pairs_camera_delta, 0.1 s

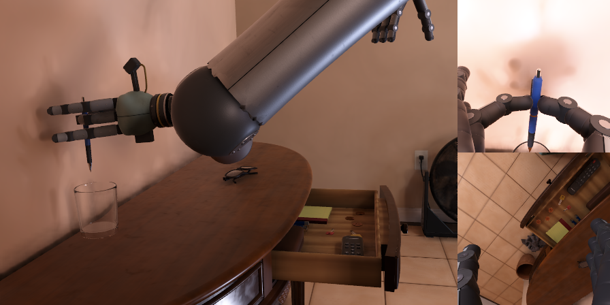R 404 -268 1113, 5 98 19, -87 14 -47, 126, tips 0 -75 145, 23 74 147, 0 74 147, -23 74 147. L -267 -64 904, -96 6 27, 26 -20 95, 4, tips 0 13 129, 23 -80 144, 0 -8 130, -23 -86 142. Camera 1043, -5 -98 -19

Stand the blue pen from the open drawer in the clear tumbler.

R: position x=+0 y=+0 z=+0 rotation rx=+0.0 ry=+0.0 rz=+0.1 | L: position x=+3 y=+6 z=+3 grip=-4 thumb thumb_x=+0 thumb_y=-3 thumb_z=-2 index index_x=+0 index_y=+0 index_z=+0 middle middle_x=+0 middle_y=+5 middle_z=-3 ring ring_x=+0 ring_y=-4 ring_z=-3
